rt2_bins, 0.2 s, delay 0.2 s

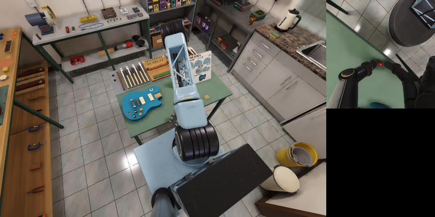R 422 -225 25, -1 2 -100, -55 84 3, 19, tips 0 -22 176, 30 125 157, 0 20 178, -30 122 160. Camera -2 172 1119, 43 -23 -87, -48 -88 0

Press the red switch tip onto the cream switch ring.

0 128 128 128 128 128 128 255 128 131 128 128 128 128 128 125 128 128 128 128
